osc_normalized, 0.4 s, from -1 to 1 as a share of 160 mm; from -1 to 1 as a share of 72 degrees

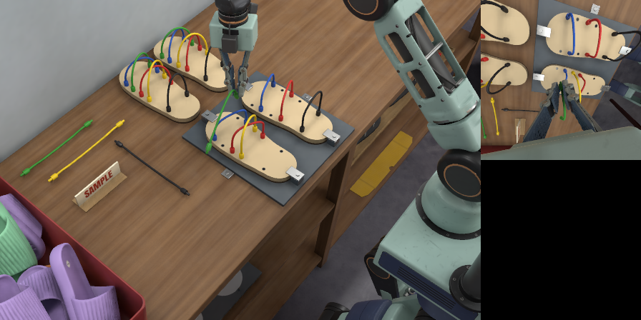R 583 1 151, -13 10 -99, -89 -46 7, 10. Base. Camera -46 761 1191, 38 -46 -80, -77 -63 0

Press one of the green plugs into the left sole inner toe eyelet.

[0.035, -0.087, -0.371, 0.230, 0.076, -0.016, 0.99, 0.000, 0.000, 0.000]
